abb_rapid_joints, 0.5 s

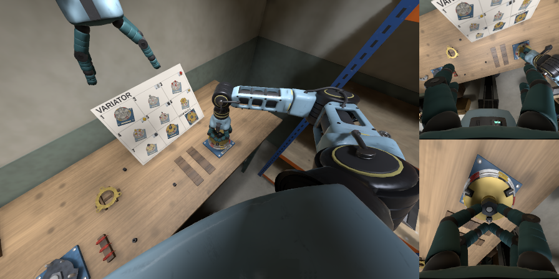R joints 60 59 -75 109 -103 85 1, 423 -238 90, -6 5 -100, -68 -74 1, 21, tips 19 -18 130, 19 19 131, -19 5 127, -19 -7 127. L joints 137 1 -115 59 -39 98 -39, 472 -4 454, 0 0 -100, 0 -100 0, 112, tips 19 66 131, 19 -66 131, -19 -66 131, -19 66 131. Torso joints 782. Base. Camera 116 -34 620, 49 -25 -83, -45 -89 0
T_ROB_R: MoveAbsJ [60.3,59.2,-74.6,109.4,-103.0,85.4,1.1], vmax, fine, tool0;
T_ROB_R: g_MoveTo 20.5;
T_ROB_R: Set_thumb [18.7,-17.8,130.5];
T_ROB_R: Set_index [18.6,18.9,130.8];
T_ROB_R: Set_middle [-18.6,5.4,126.6];
T_ROB_R: Set_ring [-18.6,-7.1,127.0];
T_ROB_L: MoveAbsJ [136.7,1.4,-114.9,59.3,-39.5,97.9,-39.2], vmax, fine, tool0;
T_ROB_L: g_MoveTo 111.7;
T_ROB_L: Set_thumb [18.6,66.1,131.0];
T_ROB_L: Set_index [18.6,-66.1,131.0];
T_ROB_L: Set_middle [-18.6,-66.1,131.0];
T_ROB_L: Set_ring [-18.6,66.1,131.0];
Set_torso [782.4];
Set_base [0.0,0.0,0.0];

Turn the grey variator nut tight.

T_ROB_R: MoveAbsJ [55.8,58.4,-69.3,109.6,-108.3,83.1,74.8], vmax, fine, tool0;
T_ROB_R: g_MoveTo 5.4;
T_ROB_R: Set_thumb [18.7,-9.9,127.5];
T_ROB_R: Set_index [18.6,4.1,124.9];
T_ROB_R: Set_middle [-18.6,3.4,125.6];
T_ROB_R: Set_ring [-18.6,-5.2,126.0];
T_ROB_L: MoveAbsJ [136.7,1.5,-114.9,59.3,-39.5,97.9,-39.3], vmax, fine, tool0;
Set_base [-0.1,-0.1,0.0];
